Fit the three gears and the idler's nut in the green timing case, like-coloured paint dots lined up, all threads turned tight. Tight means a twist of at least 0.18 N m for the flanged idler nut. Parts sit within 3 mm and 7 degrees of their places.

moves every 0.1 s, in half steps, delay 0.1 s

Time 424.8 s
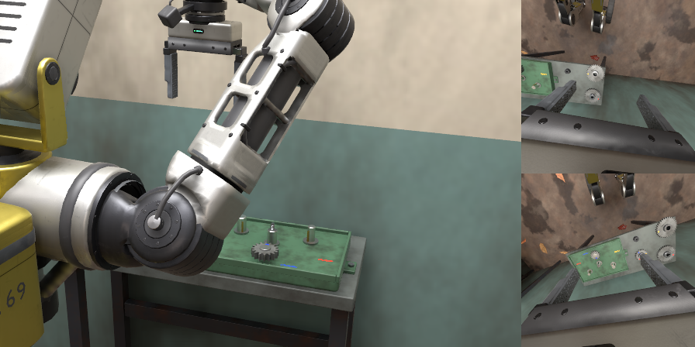C521 R479562495500600500407500536110e515521435 L393562515500600500407500535110e335523476

hold
B505500505
B517500518
B532501534
B545502548
R499502506 L498502504 B552503555
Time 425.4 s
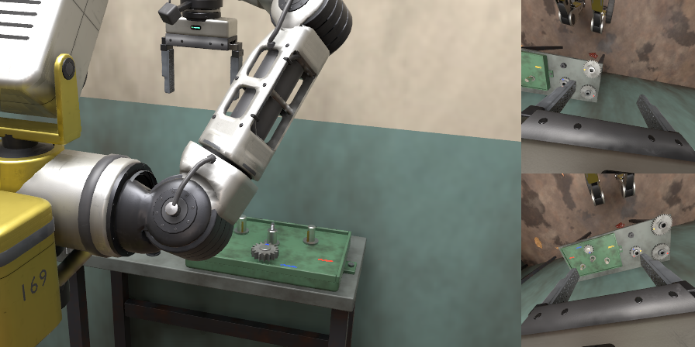C521 R476562508500600500404500529110e516521446 L389562522500600500404500529110e334523478

B552503556
B546502550
B535501539
B521501523
R501498494
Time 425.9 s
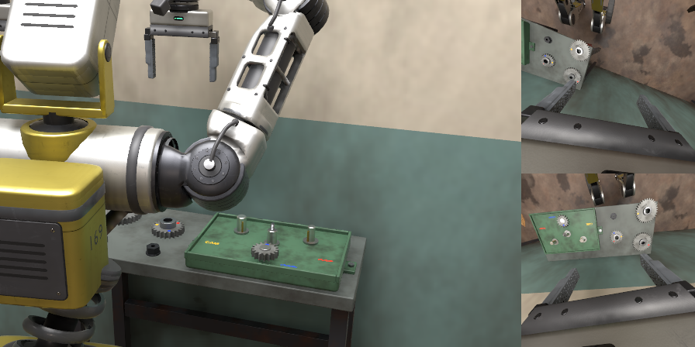C521 R463562541500600500401500511110e515521489 L376562538500600500401500510110e330523485

L502498496
hold
hold
hold
hold
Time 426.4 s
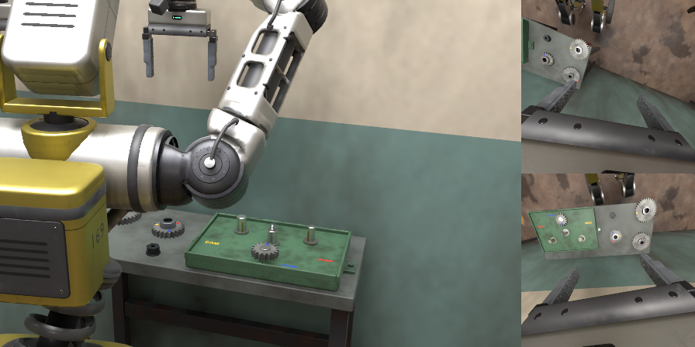C521 R463562541500600500401500510110e514521492 L376562538500600500401500510110e329523485

hold
R498510502500500500460 L498500500
R494524503500502500460 L494500499
R490544505500504500460 L490500499
R487564507500506500484 L486500497
R485580512500508500500e500514518 L484500498
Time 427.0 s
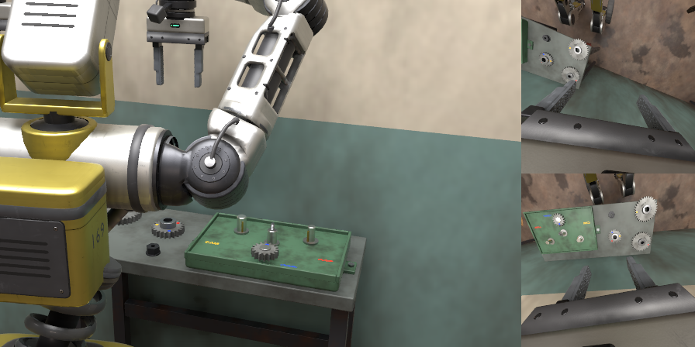C521 R462567541500600500401500512065e515522493 L374562538500600500401500510110e329523485

R485590512500506500500e496516521 L484500498
R485592510500506500500e496520524 L484500498
R487594507500506500500e497522528 L484500498
R487594507500506500500e493522529 L484500498
R489594507500506502500e491524529 L484500498
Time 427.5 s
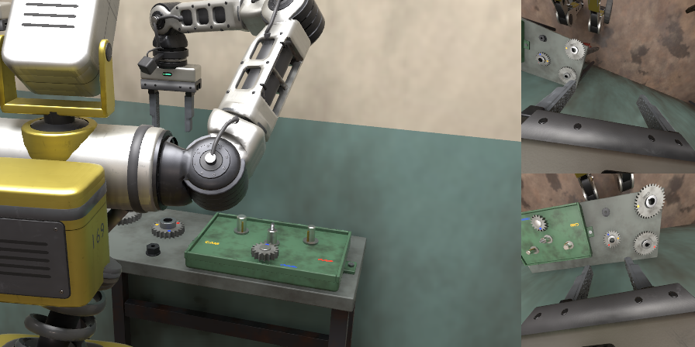C521 R458592544501600500402501518058e514527500 L370562537500600500401500510110e326526483

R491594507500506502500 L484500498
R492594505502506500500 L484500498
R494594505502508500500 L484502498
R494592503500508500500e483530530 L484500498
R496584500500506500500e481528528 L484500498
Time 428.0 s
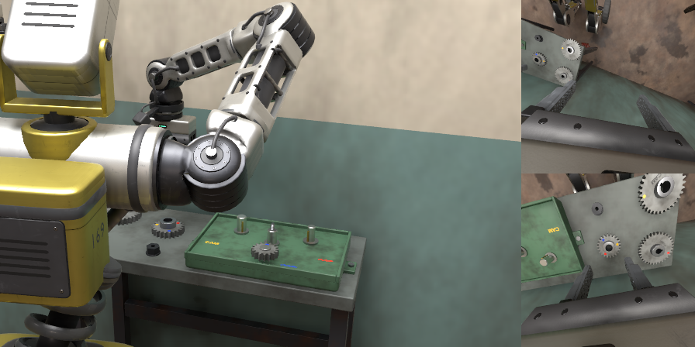C521 R455618546500600500403500524058e511536509 L365562537500600500401500510110e323528482

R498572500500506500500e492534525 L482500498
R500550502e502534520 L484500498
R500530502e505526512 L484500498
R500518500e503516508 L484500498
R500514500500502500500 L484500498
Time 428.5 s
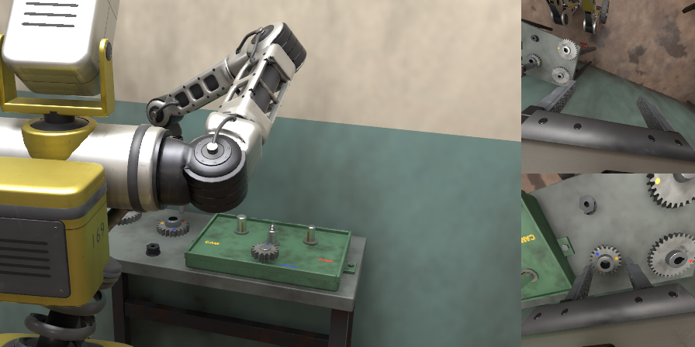C521 R455636546500600500404500528058e509544515 L361562536500600500401500510110e321530480

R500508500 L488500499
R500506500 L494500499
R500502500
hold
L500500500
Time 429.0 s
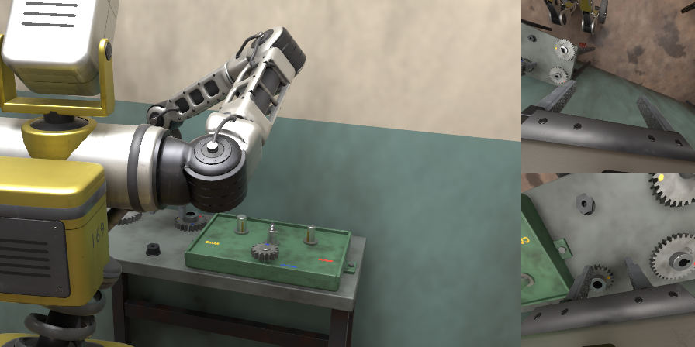C521 R455638546500600500404500529058e508546516 L358562536500600500401500510110e319531479

hold
R502498502
R520490514500498500500
R537482528500496500500
R548490537500494500500
R552502539500494500500e540530496
R535510527e530530499
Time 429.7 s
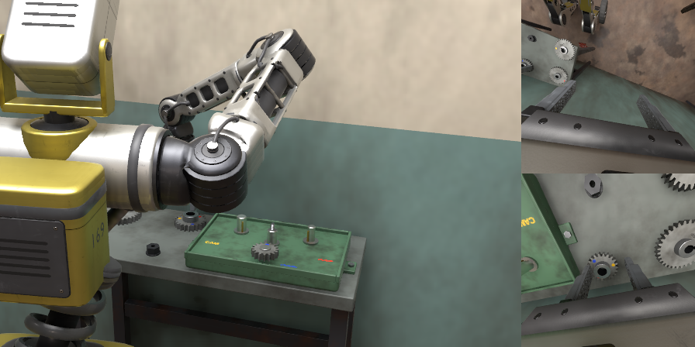C521 R462636552500600500404500526058e513547515 L358562535500600500401500510110e319531479

R513512511
R500508502
R498506500
hold
hold
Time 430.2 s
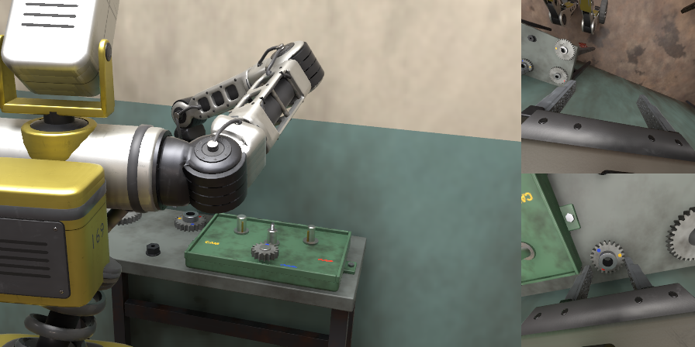C521 R466638555500600500403500525058e517551515 L358562536500600500401500510110e319531479

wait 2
R500508498
R500518496
R500524498
R500522500
R500516500
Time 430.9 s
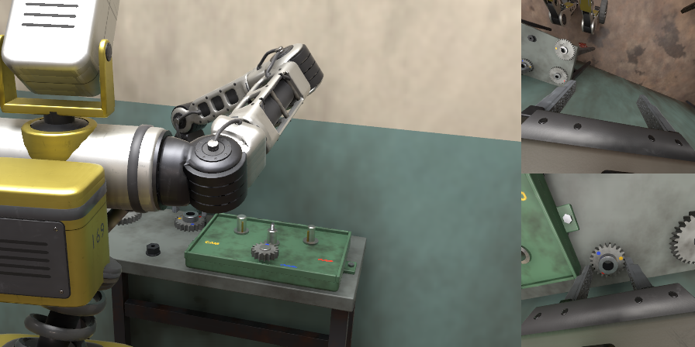C521 R466641555500600500403500525058e517553516 L358562536500600500401500510110e319531479

R500510500
hold
hold
R500500500500500500466
hold
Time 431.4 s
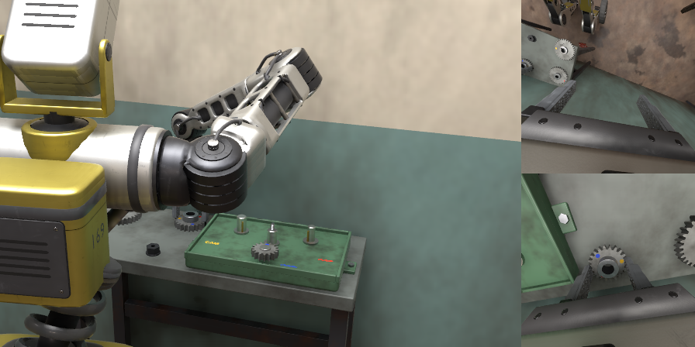C521 R466644555500600500403500525058e516554516 L358562536500600500401500510110e319531479

hold
hold
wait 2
R500488500500502500500
R500472500500506500500
R502446500502514500500
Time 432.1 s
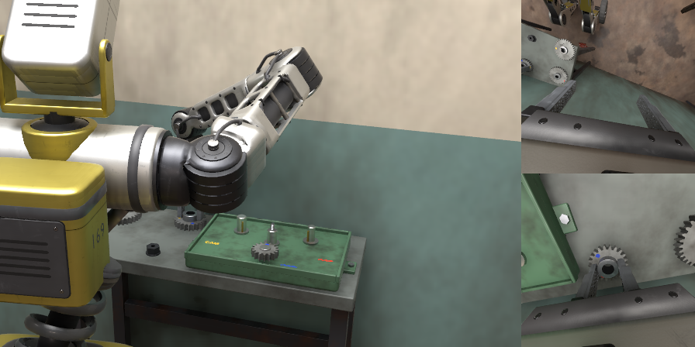C521 R466642555500600500404500526035e516554516 L358562536500600500401500510110e319531479

R506424495502518500500
R524416479500520500500
R549424463500520500500e549454445
R567444447500520502500e572476434
R578466438498522500500e585502429
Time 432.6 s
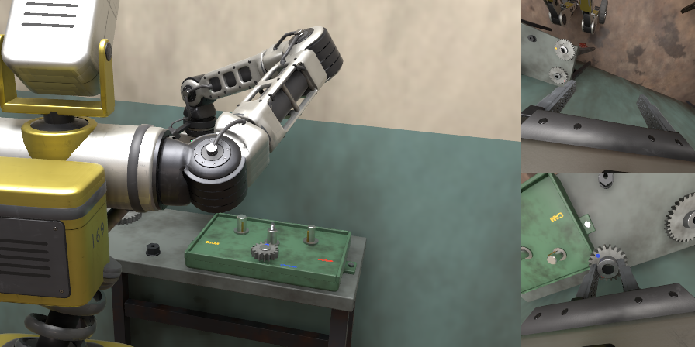C521 R474623549500600501410500543035e524544507 L358562536500600500401500510110e319531479

R584484435498522500500e587524425
R586492435500520500500e586540419
R586498433500520498500e584556413
R584500433498520498500
R576502440498520500500e557558410
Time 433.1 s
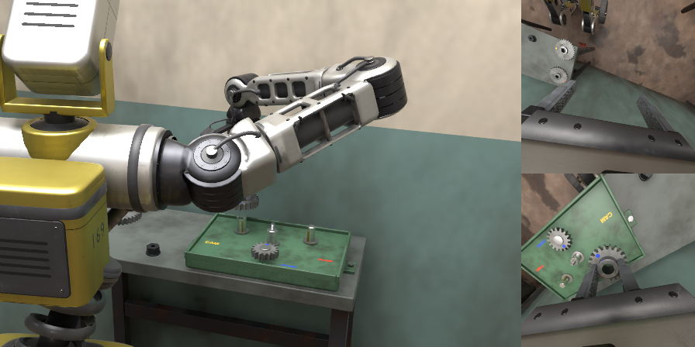C521 R497620531500600500420500560035e548552485 L358562536500600500401500510110e319531479

R565500449500520500500e542556419
R547502465500516498500e526542443
R528504479500510498500
R513508491
R504510498
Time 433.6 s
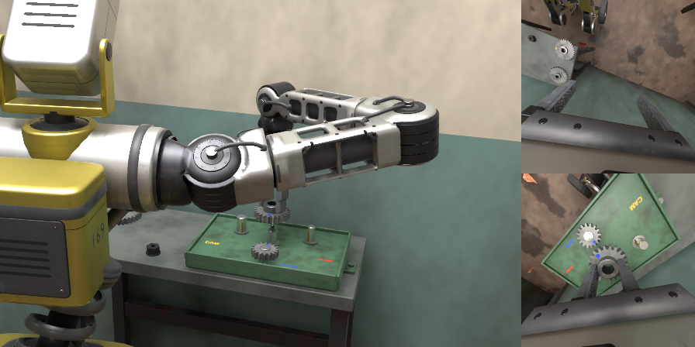C521 R510622520500600500430500571035e558565466 L358562536500600500401500510110e319531479

R500508500
hold
hold
hold
R500504500
R500512500498500500500
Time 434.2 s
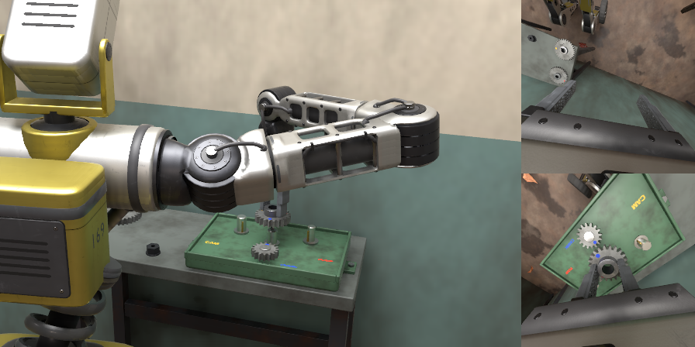C521 R511623520500600500430500571035e558565466 L358562536500600500401500510110e319531479

R500518500
R500520500
R500520500
R500520500
R500520500
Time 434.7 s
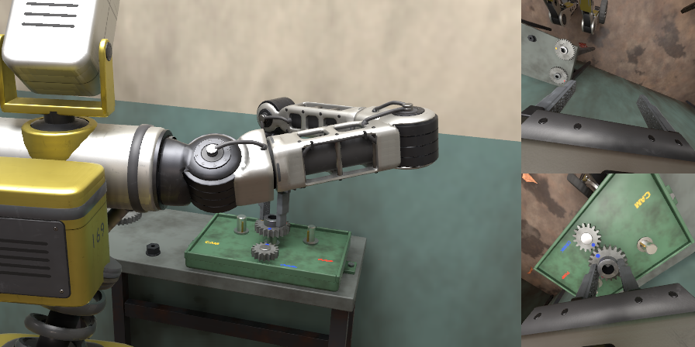C521 R511629520500600499430501571035e558566467 L358562536500600500401500510110e319531479

R500520500
R500518500
R500516500
R498510500
R500508500
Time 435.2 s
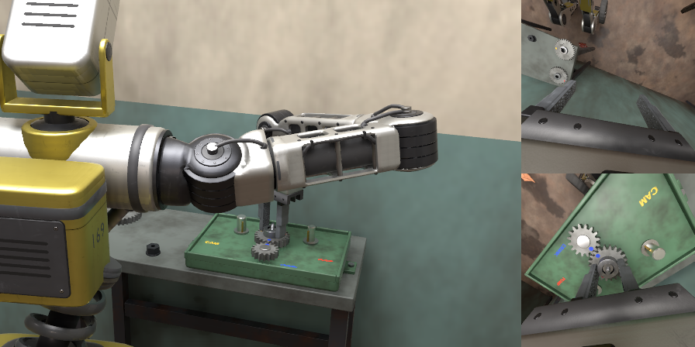C521 R511635520500600499430501571035e558568468 L358562536500600500401500510110e319531479

R500504500
hold
hold
R500502500500500500523
R500500500
hold
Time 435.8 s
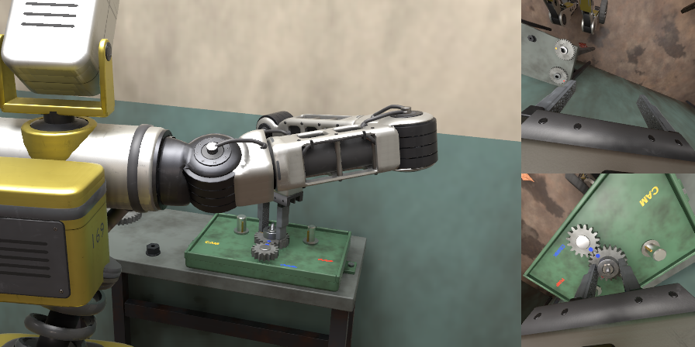C521 R511635520500600500430500571052e558568468 L358562535500600500401500510110e319531479

hold
hold
hold
R500488500
R496474500
R478462502
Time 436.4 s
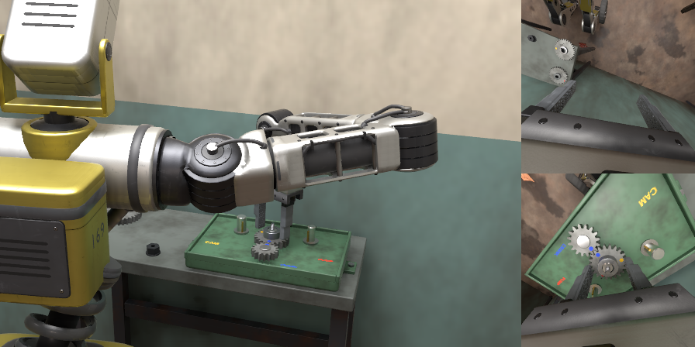C521 R510632520500600500430500571058e558567468 L358562536500600500401500510110e319531479

R454456505
R424464508
R400480508
R392490509500502502500
R391496511500502502500
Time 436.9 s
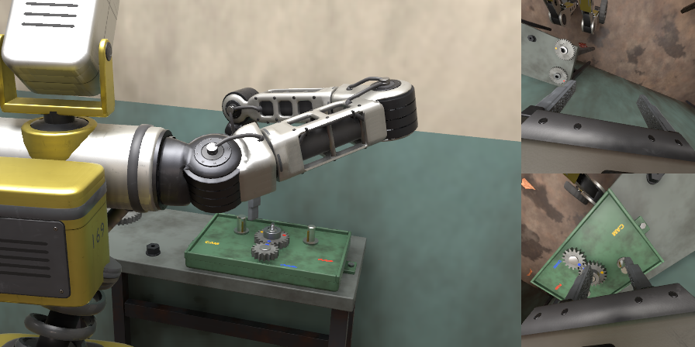C521 R489624522501600500430500571058e549557486 L358562536500600500401500510110e319531479

R391500511e425464592
R390500509e416468585
R391500511e411476577
R391500511500502502500
R389500511
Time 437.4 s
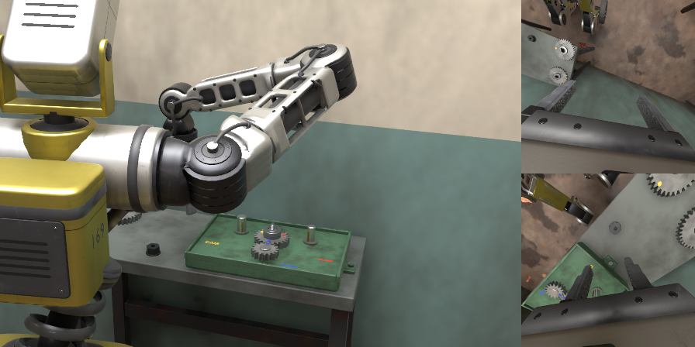C521 R461624525501600500430501572058e531550505 L358562536500600500401500510110e319531479

R391500511
R391502511e398494543
R391506511
R393512513
R397522512
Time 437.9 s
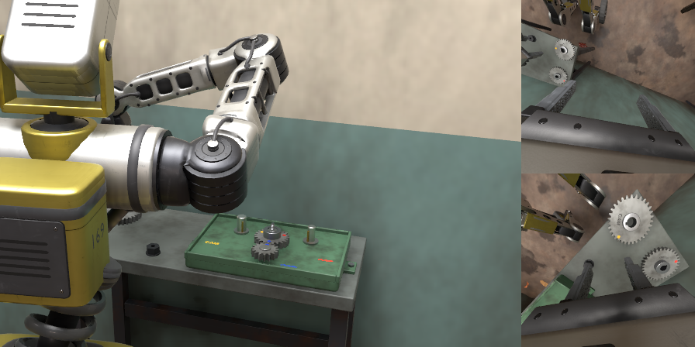C521 R431625527500600499431501572058e502549519 L358562536500600500401500510110e319531479

R412534509
R434544507502502502500
R464540506
R488530503
R498522502
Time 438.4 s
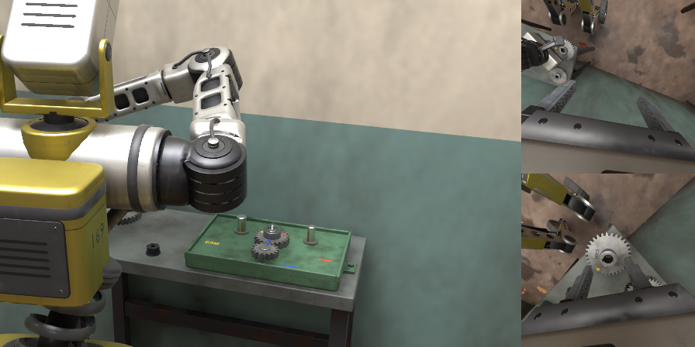C521 R413635529500600500431500573058e481556524 L358562536500600500401500510110e319531479

R500516502
R500510502
hold
hold
hold
R502510500
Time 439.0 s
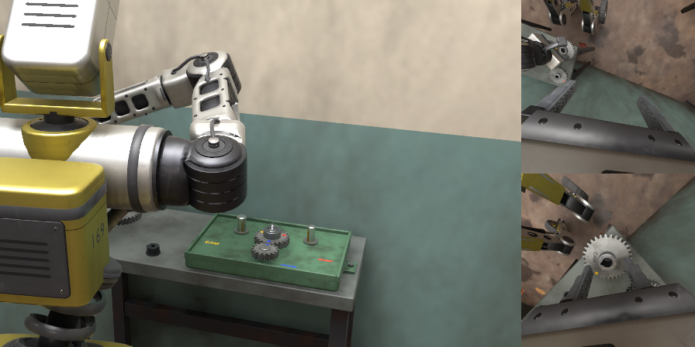C521 R413638529500600500431500573058e481558524 L358562536500600500401500510110e319531479

R502520498
R500526498
R500524500
R500516500
R500510500
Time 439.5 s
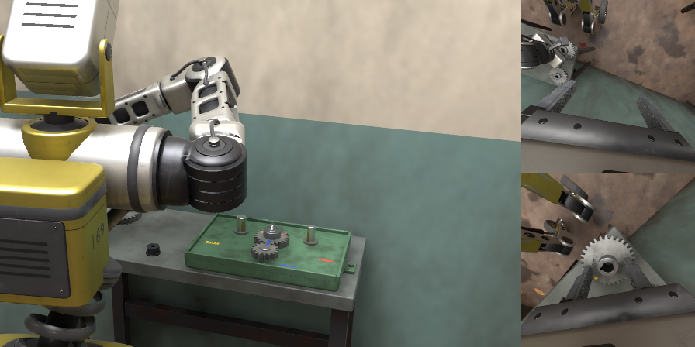C521 R413643529500600500431500573058e480561525 L358562536500600500401500510110e319531479

hold
hold
R500500500500500500466
hold
hold
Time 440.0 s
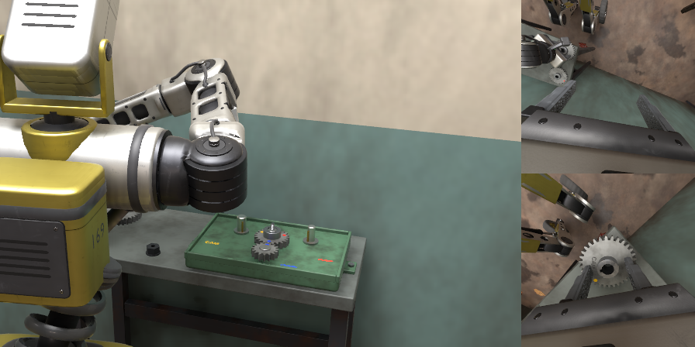C521 R413644529500600500431500573046e480562525 L358562536500600500401500510110e319531479

hold
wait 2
R500490500500502500500
R500476500500506500500
R502448502500510500500e509464491
R510428501500514500500
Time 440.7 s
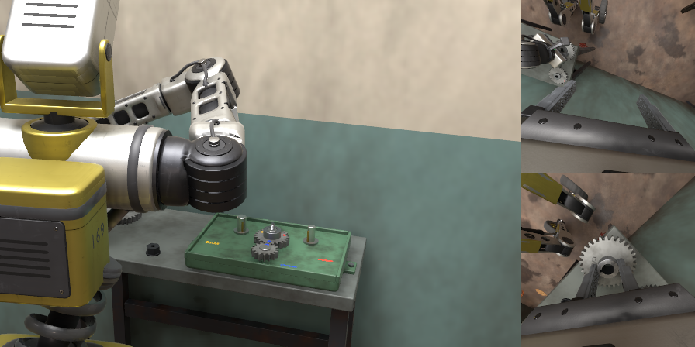C521 R413642529500600500433500574035e480561525 L358562536500600500401500510110e319531479

R532416501500514500500
R555420503500514500500
R573438505500516500500
R587458503500516500500
R593472505500516500500
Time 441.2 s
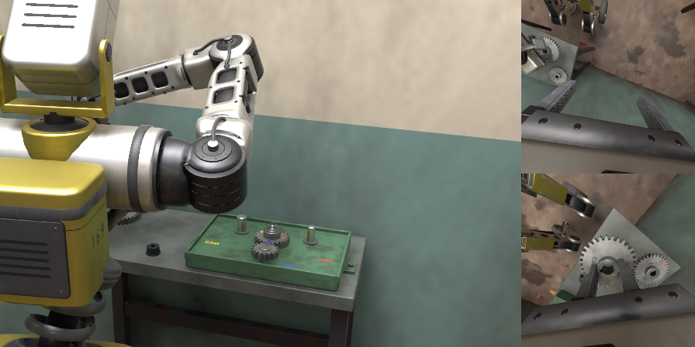C521 R424624530500600500444500583035e493549521 L358562536500600500401500510110e319531479

R597482504500516500500e587486469
R597490504500516500500e587492465
R597494504500516498500e585500461
R597496504500516498500e582506457
R599496506500514500500e583508449
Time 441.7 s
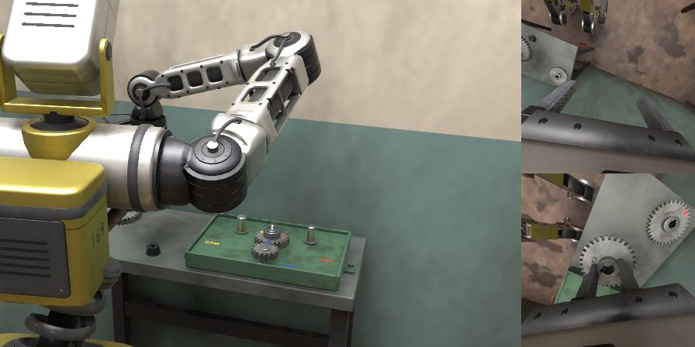C521 R451620531500600500457500590035e518547512 L358562536500600500401500510110e319531479

R597496506500514500500e577510446
R597496504500516500500e571514443
R597498504500516498500e566518441
R595500504500516498500e558522442
R585504503500516500500e547522447
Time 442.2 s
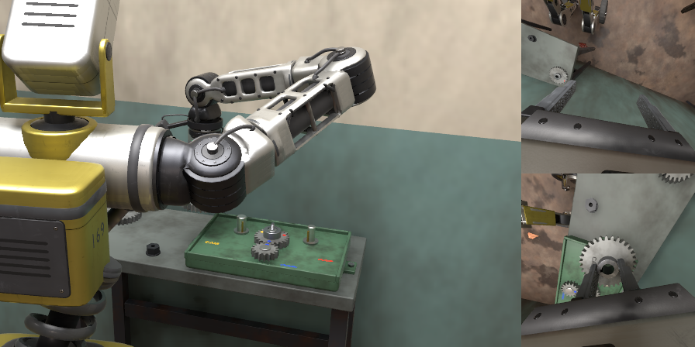C521 R478621533500600500471500596035e540551497 L358562536500600500401500510110e319531479

R571508503500514500500e538520454
R546508501500510500500e523516472
R524508502500506500500e511510487
R510510501e504504496
R502508500
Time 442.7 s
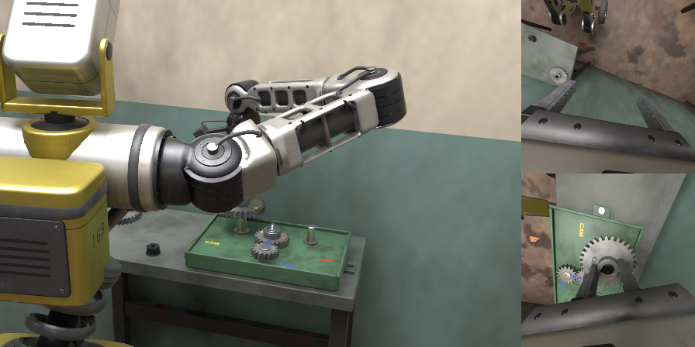C521 R495624533499600500482500598035e549556487 L358562536500600500401500510110e319531479

R498502500
R498500500
hold
hold
hold
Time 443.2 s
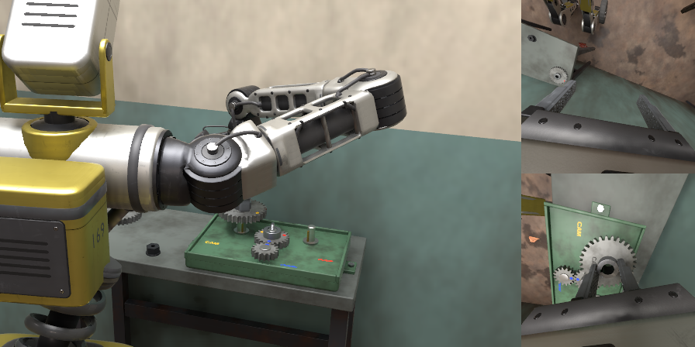C521 R495626533500600500482500598035e549557487 L358562536500600500401500510110e319531479

hold
hold
R498494498
hold
R500494498
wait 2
R500498500502502498500
R498500500
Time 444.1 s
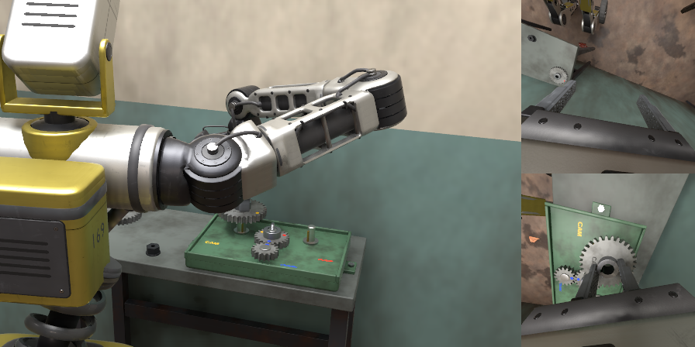C521 R495626533500600500483500598035e549557487 L358562536500600500401500510110e319531479

R498504498
R500508498
R500510500
R500512500
R500514500
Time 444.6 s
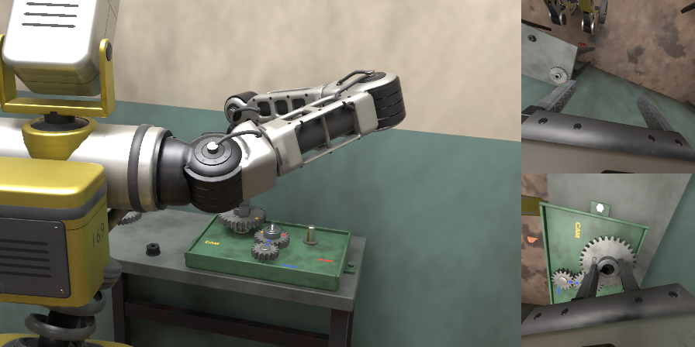C521 R495630533501600500483500599035e549558488 L358562536500600500401500510110e319531479

R500514498
R500514498
R500512500
R500510500
R500506500
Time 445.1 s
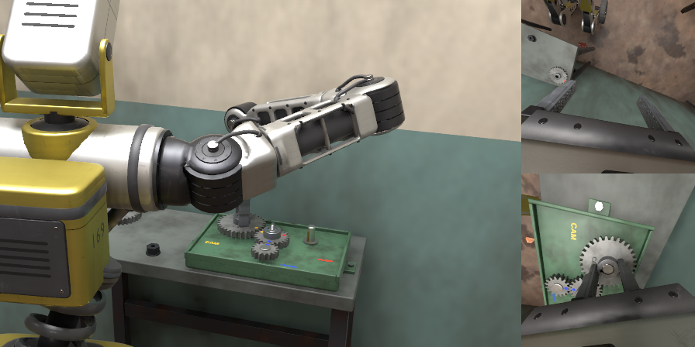C521 R495635533501600501483500599035e549560489 L358562536500600500401500510110e319531479

hold
hold
hold
R500500500500500500523
R500498500
R500498498
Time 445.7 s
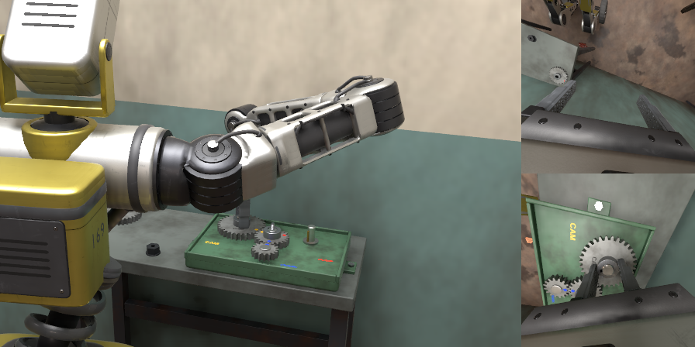C521 R495635533500600501483500599058e549560489 L358562536500600500401500510110e319531479

hold
hold
R500500500
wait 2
R500490500
R498476500500498500500
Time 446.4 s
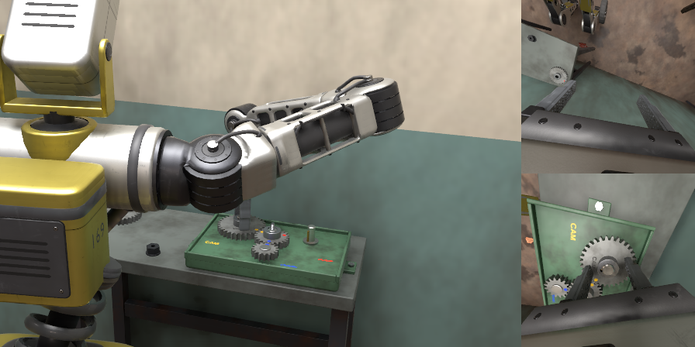C521 R495635533500600500483500599058e549560489 L358562536500600500401500510110e319531479

R482462506500496500500
R463454516500496500500e478470522
R440464526500496500500e456466547
R419478536500494500500e440472564
R410490539498494500500e431482571
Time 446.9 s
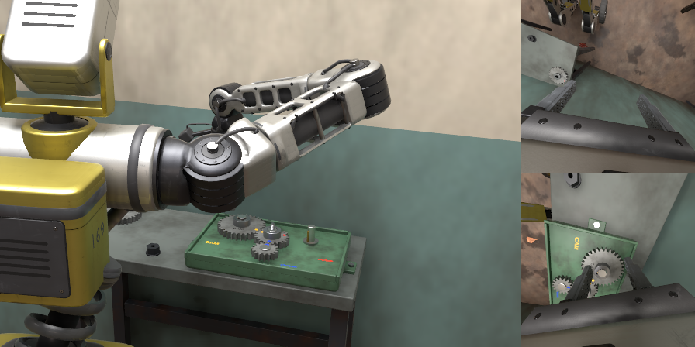C521 R485625537501600501479499598058e543554494 L358562535500600500401500510110e319531479

R408494540500494500500e426488568
R410496539500494502500e424492560
R410498539500496502500
R410500539500496502500
R410500539502494500500
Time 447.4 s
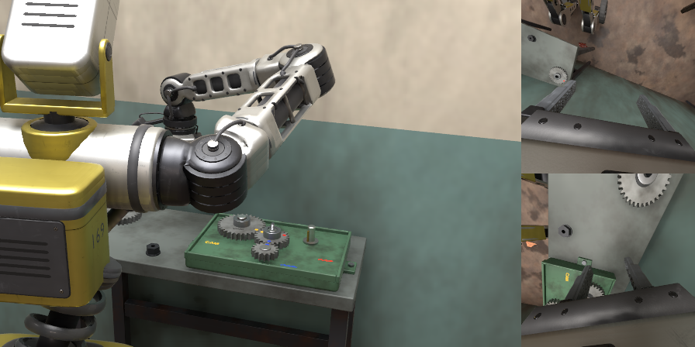C521 R459624548500600500475500597058e522551512 L358562536500600500401500510110e319531479

R410502539502494500500
R410506541500494500500
R412514541500494502500
R415524537502494502500
R429536531502494500500
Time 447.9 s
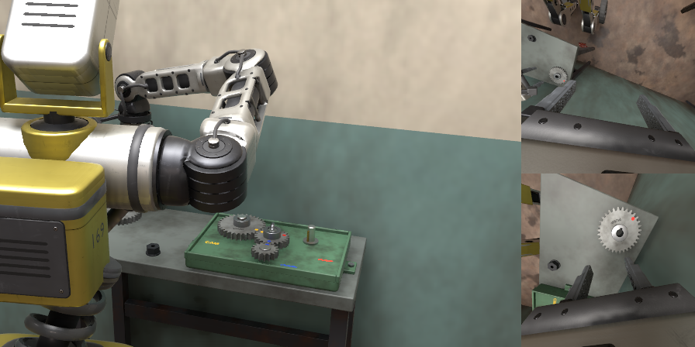C521 R434626559500600499469501595058e497556523 L358562536500600500401500510110e319531479

R448544525
R473538515502496500500
R493528507
R498520502
R500514502e498502500
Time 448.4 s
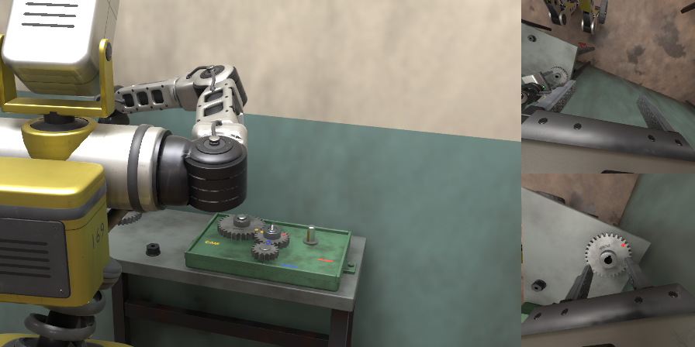C521 R424636564501600500466500594058e483564526 L358562535500600500401500510110e319531479

R502510500e500498500
R502504500e502500500
hold
hold
R500500500
hold
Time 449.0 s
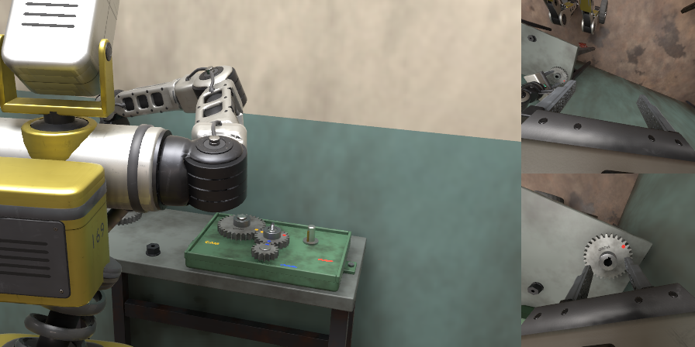C521 R424638564500600500466500594058e483565526 L358562536500600500401500510110e319531479

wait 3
R500502502
hold
R500500500
hold
hold
R502510500
R502520500
R500524498
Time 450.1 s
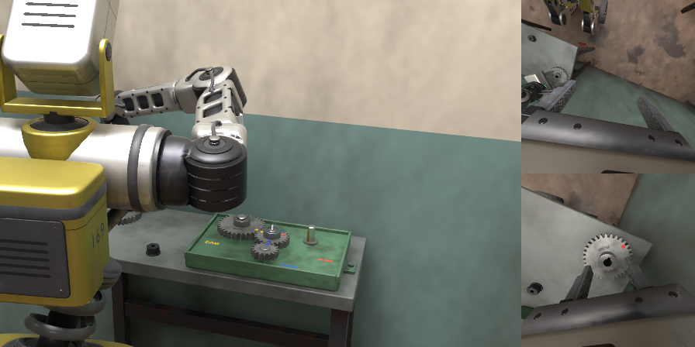C521 R424639564500600500466500594058e483565526 L358562535500600500401500510110e319531479

R498522498
R500516500
R500510502
R500504500
hold
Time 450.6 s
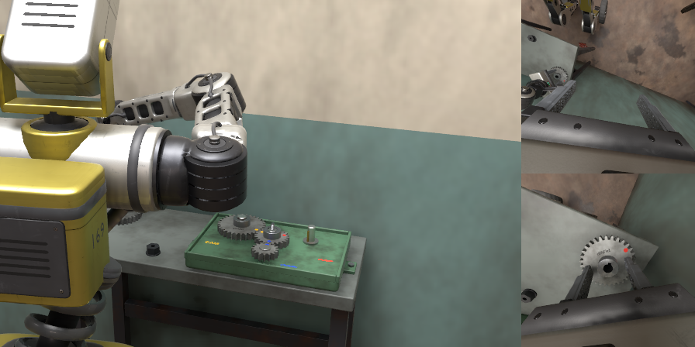C521 R424644564501600500466500594058e483568526 L358562536500600500401500510110e319531479

hold
R500500500500500500466
hold
hold
hold
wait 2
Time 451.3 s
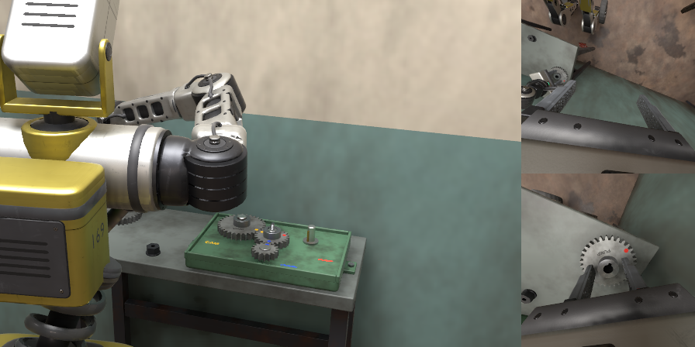C521 R424644564501600500466500594036e483568526 L358562536500600500401500510110e319531479

hold
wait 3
R500488500500496502500
R500474500500494502500
R504446500500490500500
R514424495500484500500
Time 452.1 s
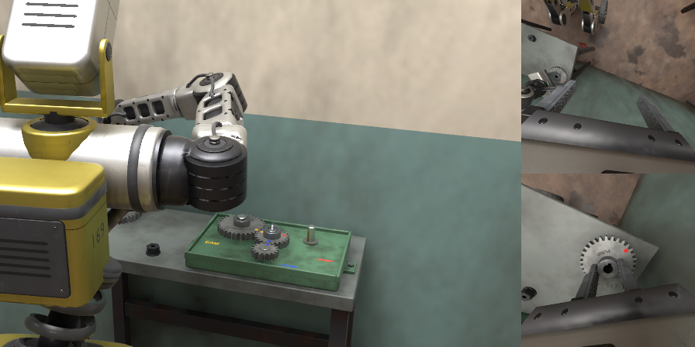C521 R424642563500600500463500593035e484567526 L358562536500600500401500510110e319531479

R537412488500480500500
R560418478500480500500
R577438470500482500500e584454477
R589460465500482500500e592462471
R597476464500480500500
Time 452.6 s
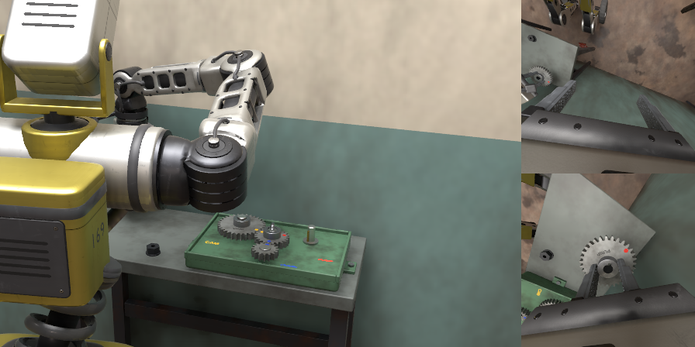C521 R437623559500600500448500585035e498556523 L358562536500600500401500510110e319531479

R599486464500480500500
R599492462500482500500
R599496462498482498500
R601496462498480498500e585506445
R601496462500480500500e580506438
